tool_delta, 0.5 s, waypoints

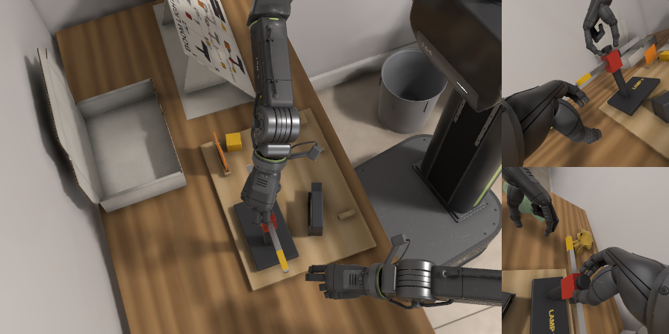R -44 1078 460, 0 100 3, -38 3 -92, 30, tips 12 18 104, 20 61 105, 5 61 105, -8 34 51, -18 33 47. L 70 1140 340, -30 92 24, 95 31 1, 52, tips 13 -7 104, 20 -71 105, 5 -72 105, -9 -34 55, -18 -33 50. Base. Camera 1289, -6 89 46, 100 7 0

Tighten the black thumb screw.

R496502499497499370491t500505500i500495500m501497500r500500505l501500504 L500500500500500500499t500500500i500500500m500500500r500500500l501500499 B500500500
